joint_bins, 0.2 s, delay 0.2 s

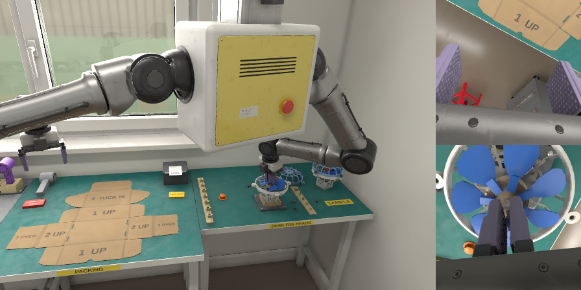R joints -26 35 -14 123 11 -90 116, 225 -333 892, 4 -21 -98, -100 -6 -3, 8. L joints -8 79 -6 117 74 -83 27, 360 480 1099, 0 0 -100, 0 -100 0, 94. Torso joints 543. Base. Camera -605 426 1540, 79 -46 -41, -49 -87 3

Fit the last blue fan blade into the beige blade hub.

128 128 128 128 128 128 128 15 129 128 128 128 128 128 128 255 128 128 128 128
